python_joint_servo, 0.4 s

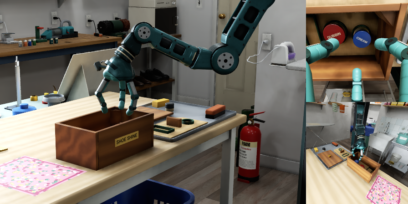R joints -11 21 95 10 -75 165, 548 106 128, 3 0 -100, -90 -44 -3, 68, tips 0 -43 152, 36 21 152, -36 21 153. Torso joints 809. Base. Camera 335 1629 512, 7 -97 -23, -100 -7 1
arm.servo_j([-0.187, 0.360, 1.652, 0.172, -1.308, 2.881])
arm.gripper.move(0.068)
arm.move_thumb(0.000, -0.043, 0.152)
arm.move_index(0.036, 0.021, 0.152)
arm.move_middle(-0.036, 0.021, 0.153)
torso.move(0.809)
base.move(0.000, 0.000, 0.000)

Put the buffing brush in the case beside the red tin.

arm.servo_j([-0.047, 0.154, 2.010, 0.117, -1.433, 2.931])
arm.gripper.move(0.070)
arm.move_thumb(0.000, -0.044, 0.152)
arm.move_index(0.038, 0.021, 0.152)
arm.move_middle(-0.038, 0.021, 0.153)
